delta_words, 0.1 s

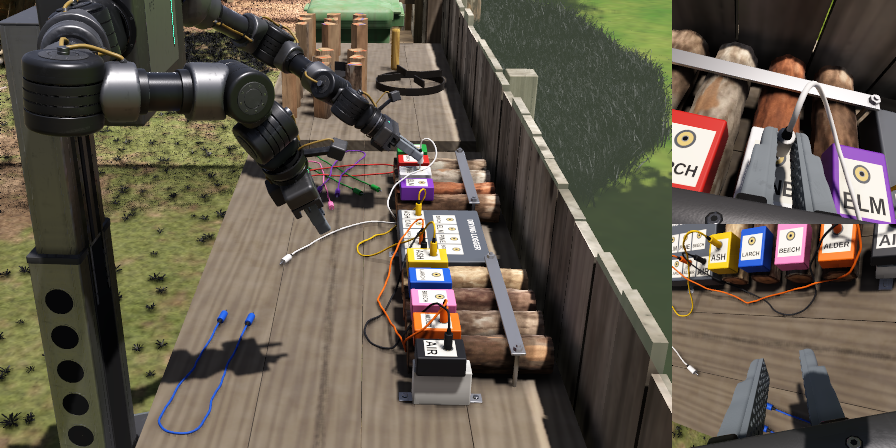R -28 557 1237, 36 85 39, 27 31 -91, 27. L 201 709 1967, 81 59 -3, -3 0 -100, 13. Base. Camera 1701, 0 42 91, 100 0 0

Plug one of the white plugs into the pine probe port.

R right 0 L down 4 close 12 B500500500
